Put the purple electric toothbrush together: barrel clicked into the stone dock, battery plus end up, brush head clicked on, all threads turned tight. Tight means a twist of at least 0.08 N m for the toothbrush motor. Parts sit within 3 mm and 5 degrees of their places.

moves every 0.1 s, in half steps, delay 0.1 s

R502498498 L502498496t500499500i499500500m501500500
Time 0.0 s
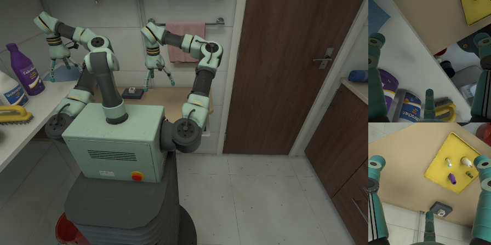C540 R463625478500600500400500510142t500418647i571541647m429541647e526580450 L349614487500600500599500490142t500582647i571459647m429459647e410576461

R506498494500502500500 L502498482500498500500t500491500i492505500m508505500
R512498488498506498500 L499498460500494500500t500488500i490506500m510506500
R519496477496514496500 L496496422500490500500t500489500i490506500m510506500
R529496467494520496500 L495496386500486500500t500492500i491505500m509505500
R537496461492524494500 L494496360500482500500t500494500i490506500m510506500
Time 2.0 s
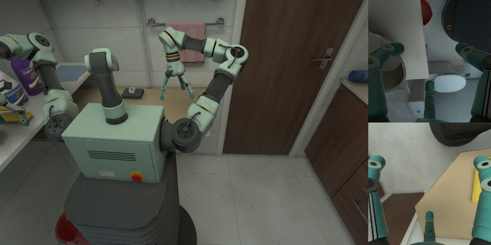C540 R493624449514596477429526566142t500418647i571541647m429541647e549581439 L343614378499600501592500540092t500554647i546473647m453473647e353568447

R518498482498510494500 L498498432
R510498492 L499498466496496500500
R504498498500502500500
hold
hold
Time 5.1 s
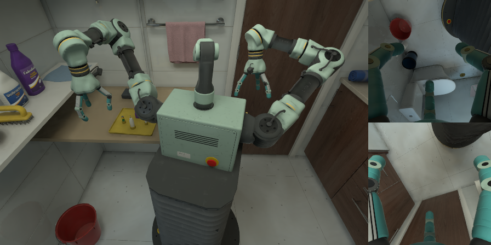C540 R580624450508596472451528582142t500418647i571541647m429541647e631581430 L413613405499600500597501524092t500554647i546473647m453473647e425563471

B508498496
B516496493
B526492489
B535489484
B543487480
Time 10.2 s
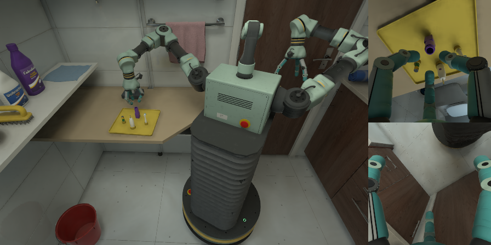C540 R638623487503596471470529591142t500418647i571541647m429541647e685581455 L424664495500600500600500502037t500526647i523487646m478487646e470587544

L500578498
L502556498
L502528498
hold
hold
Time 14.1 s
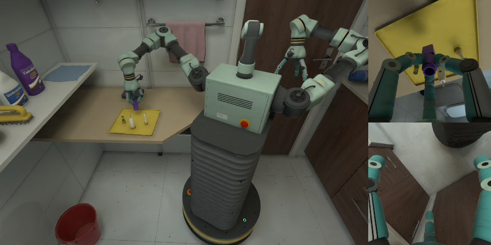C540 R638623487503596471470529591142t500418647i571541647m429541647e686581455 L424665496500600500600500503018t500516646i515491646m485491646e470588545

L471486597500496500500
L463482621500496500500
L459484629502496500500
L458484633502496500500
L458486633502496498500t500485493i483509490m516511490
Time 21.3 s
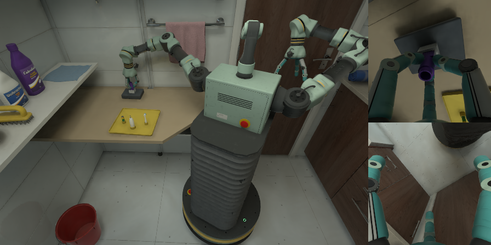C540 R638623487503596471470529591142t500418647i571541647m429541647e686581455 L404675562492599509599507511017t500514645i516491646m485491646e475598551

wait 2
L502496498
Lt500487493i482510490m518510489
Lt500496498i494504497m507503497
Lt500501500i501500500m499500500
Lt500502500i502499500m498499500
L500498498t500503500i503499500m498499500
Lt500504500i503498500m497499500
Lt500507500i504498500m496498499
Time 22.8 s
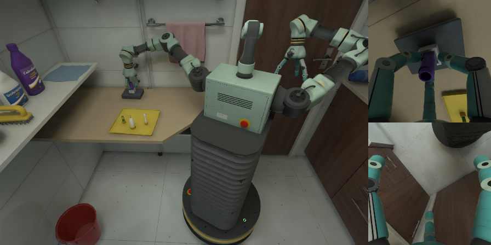C540 R638623487503596471470529591142t500418647i571541647m429541647e686581455 L404675562492599509599507511032t500524646i521488646m479488646e475598551

L502460496t500498500i498501500m502501500
L502434492t500496499i495503498m506503498e504460490
L502418482t500490496i488507494m513508494
L501426446498498498500t500485493i481511490m519511490
L502450408496500496500t500504502i504498503m495497503
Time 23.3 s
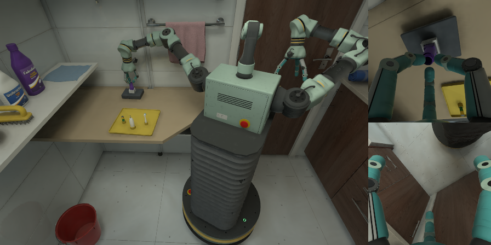C540 R638623487503596471470529591142t500418647i571541647m429541647e686581455 L404662559492599509599507511004t500512642i508495640m493496641e476589549

L503478378496500496500
L502496364496500496500i511493506
L502504358496498496500
L502506358494500496500
L502506358494500496500m499500500
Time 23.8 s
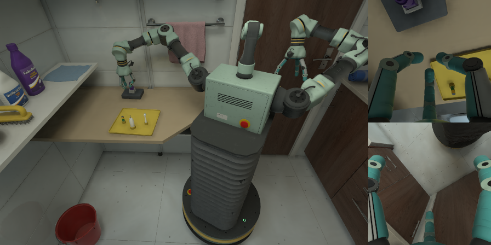C540 R638623487503596471470529591142t500418647i571541647m429541647e685581455 L404660532495600506599504512026t500521646i518490647m482489647e473586546

L502508358494500496500
L502510358494500496500
L504512358494500496500
L504514362496500496500
L503514372496498496500
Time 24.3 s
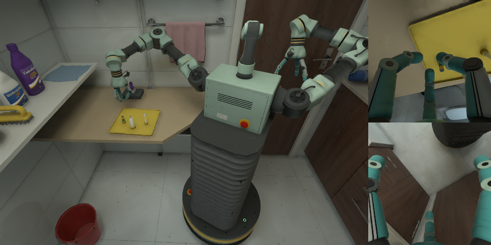C540 R638623487503596471470529591142t500418647i571541647m429541647e685581455 L405664497499600502599501511027t500521647i518489647m481489647e460590537

L501512400
L502508432
L501504464498500500500
L502500484
hold
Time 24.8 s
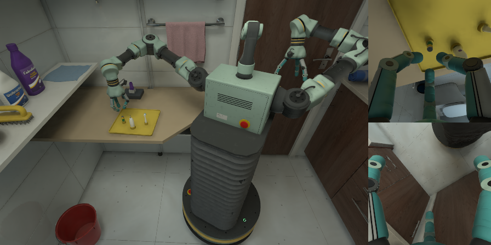C540 R638623487503596471470529591142t500418647i571541647m429541647e685581455 L405666483500600500599500512027t500521647i518489647m481489647e452594532

hold
hold
L500514496
L500532496
L500560496
L500576498
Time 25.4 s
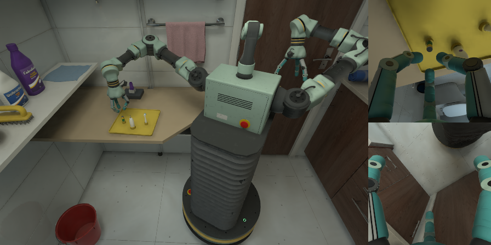C540 R638623487503596471470529591142t500418647i571541647m429541647e685581455 L405668482500600500599500512027t500521647i518489647m481489647e452596532

L502570498
L502550498
L502526496
hold
hold
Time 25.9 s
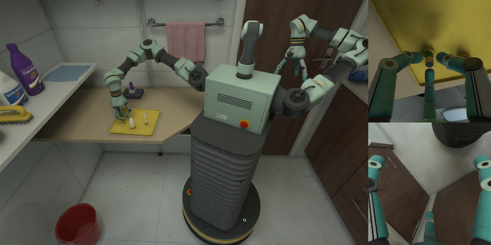C540 R638623487503596471470529591142t500418647i571541647m429541647e685581455 L405682482500600500599500512027t500521647i518489647m481489647e449600531

Lt500496500i496502500m504502500
Lt500495500
Lt500495500i495503500m505503500
Lt500495500i495503500m505503500
Lt500495500i495503500m505503500
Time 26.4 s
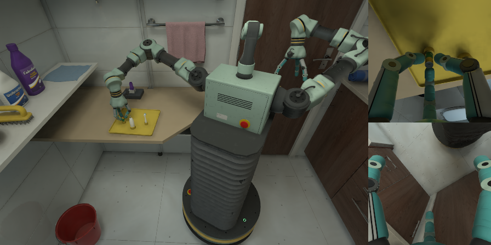C540 R638623487503596471470529591142t500418647i571541647m429541647e685581455 L405682482500600500599500512017t500516647i514492647m485492647e449600531

Lt500495500i495503500m505503500
Lt500499499i499501499m501501499
Lt500497498i495503497m505503497
Lt500494496i490506494m510505494
L500498498t500491496i488507493m512506493
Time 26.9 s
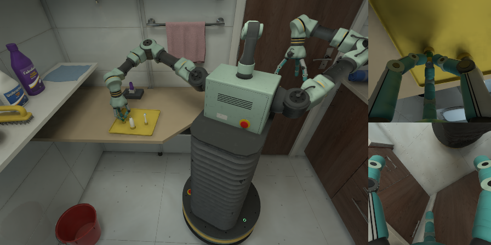C540 R638623487503596471470529591142t500418647i571541647m429541647e685581455 L405682482500600500599500512011t500513647i512493647m488493647e449600531

L500496498
L500484498i489506494m511506494
L500468498
L502444498
L502428498
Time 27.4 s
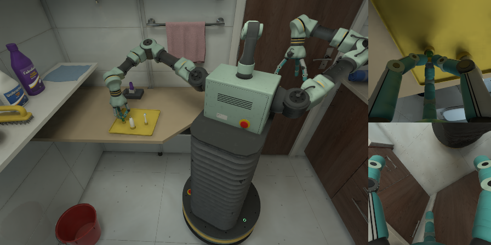C540 R638623487503596471470529591142t500418647i571541647m429541647e685581455 L405680482500600500599500512009t500512646i511494646m489494646e450600531

L502430498
L500446498
L500470498
L500486496
hold
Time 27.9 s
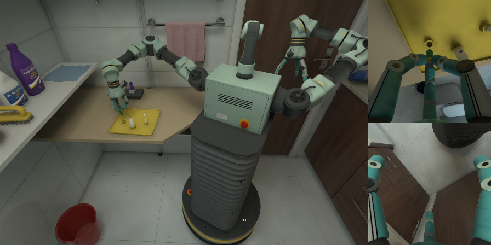C540 R638623487503596471470529591142t500418647i571541647m429541647e685581455 L405668482500600500599500512009t500512646i511494646m489494646e452595532

hold
hold
L500492514
L499484534
L498472568
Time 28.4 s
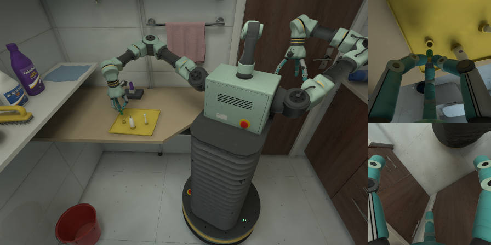C540 R638623487503596471470529591142t500418647i571541647m429541647e685581455 L405667484500600500599500512009t500512646i511494646m489494646e452595532

L499462596
L497454620
L497450628
L498448632502500498500
L498450632
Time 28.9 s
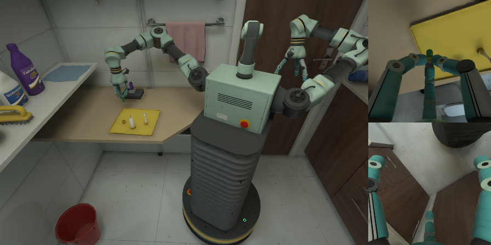C540 R638623487503596471470529591142t500418647i571541647m429541647e685581455 L404658508500600500599500512009t500512646i511494646m489494646e464588539

L498456634
L498464636
L498476636
L496488636
L495500626
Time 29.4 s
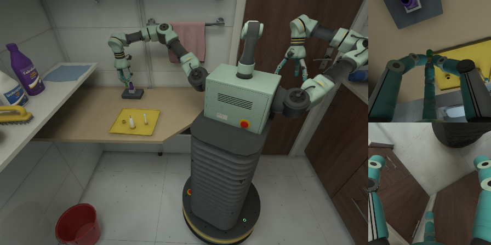C540 R638623487503596471470529591142t500418647i571541647m429541647e685581455 L403651540501600500599499512009t500512646i511494646m489494646e472583543

L497510614
L498516586
L499518556
L501510526
L500502508
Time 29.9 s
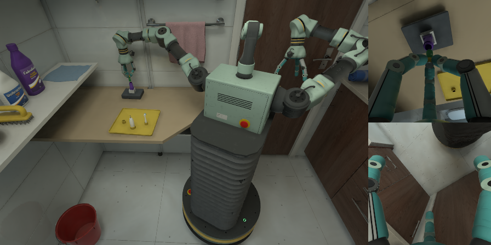C540 R638623487503596471470529591142t500418647i571541647m429541647e686581455 L403654562501600500599499512009t500512646i511494646m489494646e470589545

hold
hold
hold
L502504498
L502508498500500502500
L502510496
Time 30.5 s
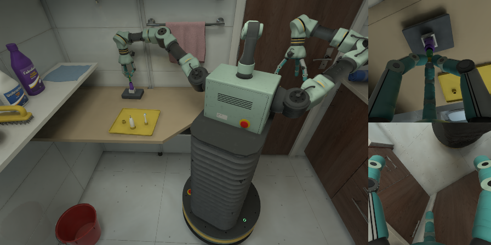C540 R638623487503596471470529591142t500418647i571541647m429541647e686581455 L403655562500600500599500512009t500512646i511494646m489494646e470590545

L500508496
L500506496
L500508496
L502514498
L502520498
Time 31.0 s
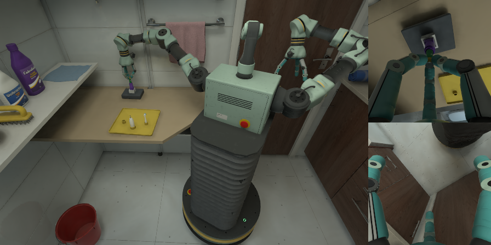C540 R638623487503596471470529591142t500418647i571541647m429541647e686581455 L403658562500600500599500512009t500512646i511494646m489494646e471591546

L500524498
L500526496
L500526496
L502524496500500500500
L502514498
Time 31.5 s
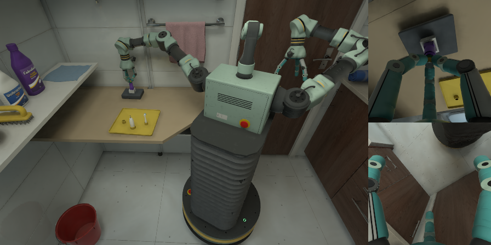C540 R638623487503596471470529591142t500418647i571541647m429541647e686581455 L403665562500600500599500512009t500512646i511494646m489494646e471595547

L502504498
hold
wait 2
Lt500494497i491504495m508504496
Lt500498499i497501499m503501499
Lt500501500i501500500m499500500
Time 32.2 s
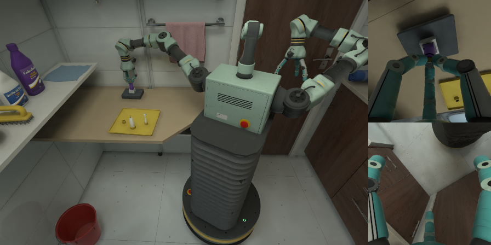C540 R638623487503596471470529591142t500418647i571541647m429541647e685581455 L403666562500600500599500512010t500512646i511494646m488494647e471595547

Lt500502500i502499500m498499500
Lt500503500i503499500m497498500
Lt500504500i503498500m497498500
Lt500505500i504497500m496498500
Lm497498500
hold
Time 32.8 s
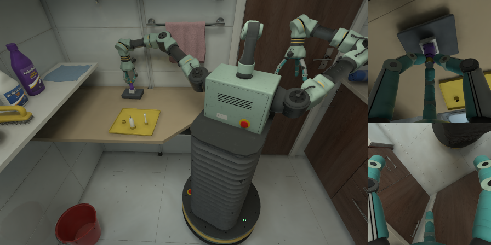C540 R638623487503596471470529591142t500418647i571541647m429541647e685581455 L403666562500600500599500512019t500518646i515491647m485491647e471596547

hold
L500494498t500504500i504498500m497498500
L500480498t500507500i506497500m494497500e500488496
L502462492500504500500m495497500e502476494
L509448464500520500500e514462496
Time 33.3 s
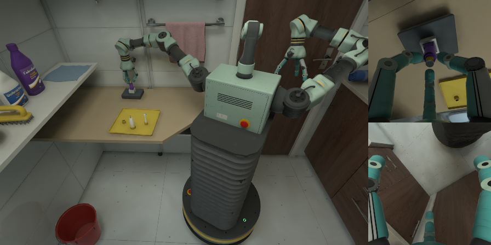C540 R638623487503596471470529591142t500418647i571541647m429541647e686581455 L403663562500600500599500511034t500525646i521488647m479488647e471593547

L516446428500540500500
L523464391500556500500
L527484369500564500500
L528502357500568500500
L528510353498568500500
